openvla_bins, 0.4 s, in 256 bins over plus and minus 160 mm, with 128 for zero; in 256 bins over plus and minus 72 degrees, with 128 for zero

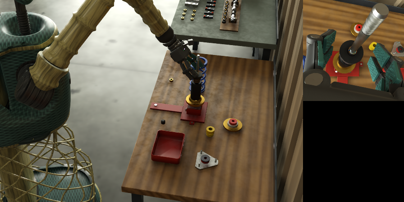R 210 -143 2150, 65 72 22, -39 58 -72, 75. Base. Camera 1490, 0 -78 -63

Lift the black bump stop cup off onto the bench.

136 130 126 128 128 128 170 128 128 128
